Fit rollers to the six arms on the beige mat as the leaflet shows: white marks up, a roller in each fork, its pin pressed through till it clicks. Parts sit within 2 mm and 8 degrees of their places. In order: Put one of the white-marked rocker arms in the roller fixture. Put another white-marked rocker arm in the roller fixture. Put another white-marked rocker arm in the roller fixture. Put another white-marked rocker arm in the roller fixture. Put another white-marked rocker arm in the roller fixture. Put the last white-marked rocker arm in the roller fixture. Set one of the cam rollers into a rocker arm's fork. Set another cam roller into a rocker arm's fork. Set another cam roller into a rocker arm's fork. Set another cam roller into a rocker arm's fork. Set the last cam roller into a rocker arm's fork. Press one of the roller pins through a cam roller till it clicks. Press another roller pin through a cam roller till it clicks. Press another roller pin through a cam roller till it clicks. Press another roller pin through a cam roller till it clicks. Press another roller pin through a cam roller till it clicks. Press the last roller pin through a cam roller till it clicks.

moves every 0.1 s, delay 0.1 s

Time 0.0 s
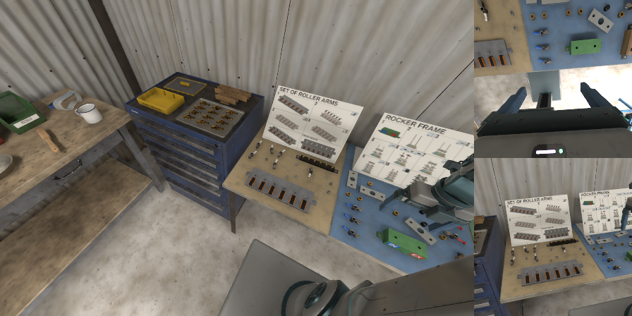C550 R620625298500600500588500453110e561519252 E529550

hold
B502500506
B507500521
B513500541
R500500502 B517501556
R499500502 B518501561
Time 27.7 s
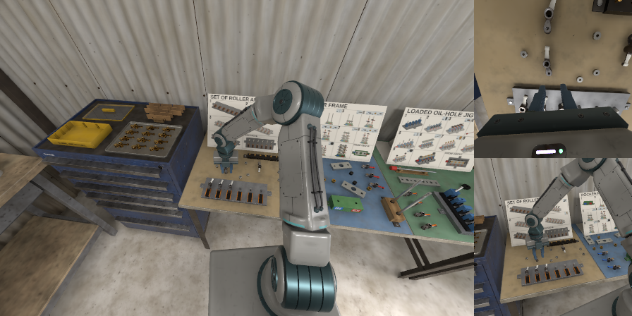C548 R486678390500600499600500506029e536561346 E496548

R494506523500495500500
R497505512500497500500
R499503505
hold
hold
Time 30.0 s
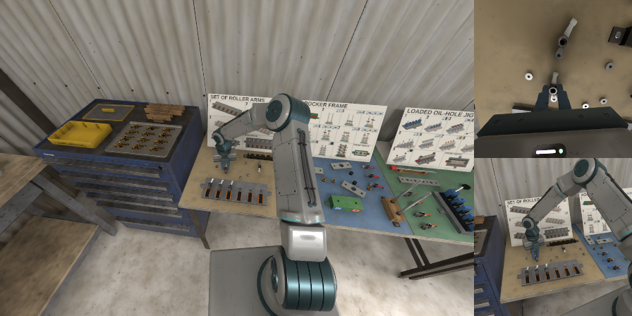C548 R484686397500600500599500512016e533569351 E496548

R501490499
R504482493500501500500
R510475484499503500500
R517475472500506500500
R525484460500509500500e517466476
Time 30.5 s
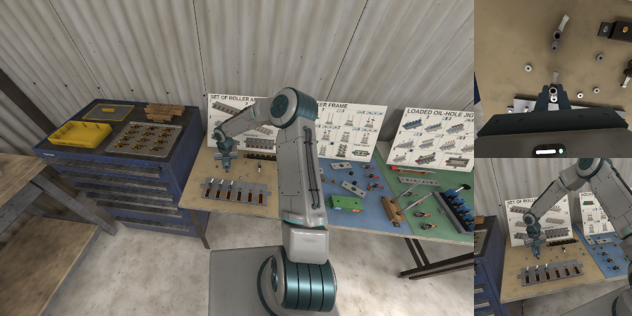C548 R488677391500600500600500508016e537560345 E496548

R529494452500511500500
R530499451499511500500
R526502457499510500500
R521505466499508500500
R514506477500506500490
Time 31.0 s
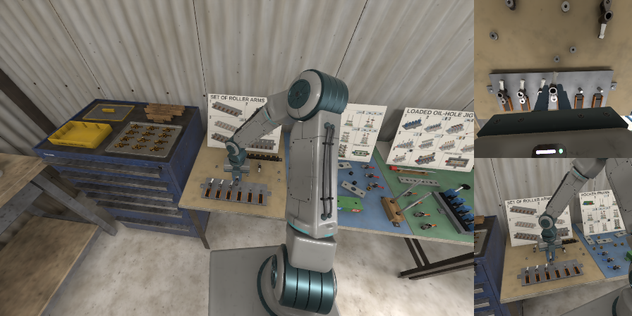C548 R501676369499600500600501490016e541546334 E496548

R509505486
R504503493500501500500
hold
R500501500
hold
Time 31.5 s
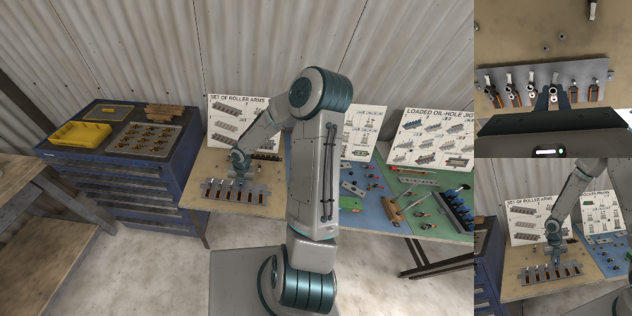C548 R504678365499600500599501487015e541545333 E496548

hold
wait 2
R500502500
R499503501
R499505501
R500505501
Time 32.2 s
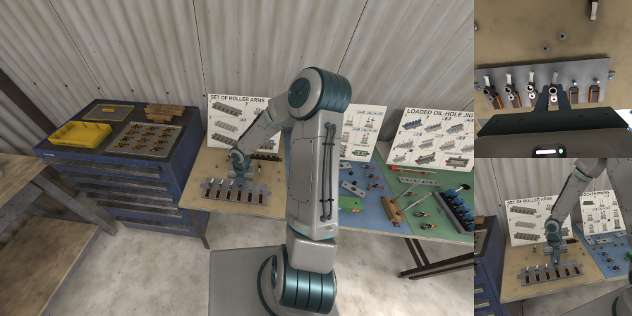C548 R503679366499600500599501487015e540546334 E496548

R500506500
R500506500
R500506500
R500506500
R500505500
